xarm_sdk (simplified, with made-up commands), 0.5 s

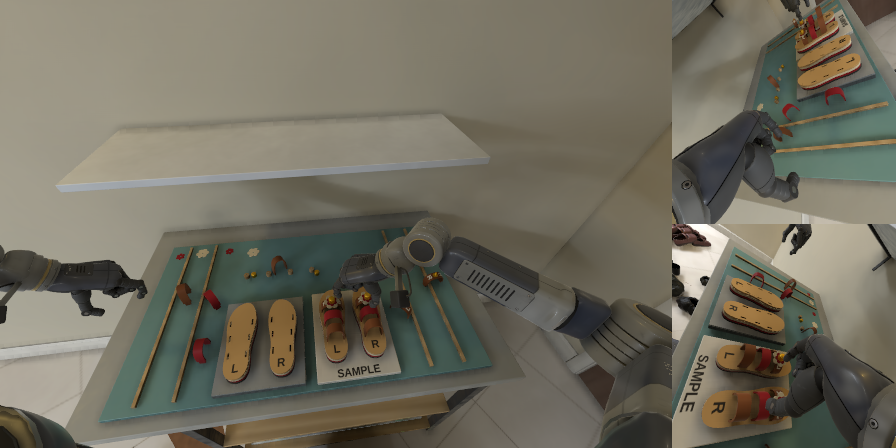R 442 -23 136, -1 -1 -100, 25 97 -1, 43, tips 15 7 124, 15 87 126, 6 43 75, -10 40 66, -21 39 60. L 398 499 140, 0 0 -100, -57 82 0, 41, tips 15 -9 116, 15 -85 117, 6 -43 74, -10 -40 66, -21 -39 60. Base. Camera 116 6 670, 73 4 -68, 5 -100 0
right.set_servo_cartesian([442.4, -22.7, 135.7, -179.3, -0.5, 165.6])
right.set_gripper_position(383)
right.move_thumb(15.2, 6.7, 124.5)
right.move_index(14.8, 86.7, 125.7)
right.move_middle(6.2, 43.4, 74.8)
right.move_ring(-9.9, 40.4, 66.3)
right.move_little(-20.9, 39.4, 59.6)
left.set_servo_cartesian([397.6, 499.4, 139.9, 179.9, -0.1, -145.0])
left.set_gripper_position(359)
left.move_thumb(15.2, -8.6, 116.0)
left.move_index(15.1, -85.0, 116.9)
left.move_middle(6.3, -43.3, 73.9)
left.move_ring(-9.6, -40.3, 66.2)
left.move_little(-21.3, -39.0, 59.7)
base.move(0.0, 0.0, 0.0)

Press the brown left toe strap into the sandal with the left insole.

right.set_servo_cartesian([473.7, -123.7, 115.2, -179.7, -0.1, 151.3])
right.set_gripper_position(384)
right.move_thumb(15.1, 6.6, 124.5)
right.move_index(14.8, 87.0, 125.3)
right.move_middle(6.2, 43.4, 75.0)
right.move_ring(-10.7, 40.4, 65.8)
right.move_little(-21.4, 39.5, 59.7)
left.set_servo_cartesian([397.6, 499.2, 139.6, 179.9, -0.1, -145.0])
left.set_gripper_position(365)
left.move_thumb(15.1, -8.5, 116.0)
left.move_index(15.1, -84.9, 116.9)
left.move_middle(6.4, -43.3, 74.0)
left.move_ring(-9.7, -40.0, 65.8)
left.move_little(-20.7, -39.1, 59.1)
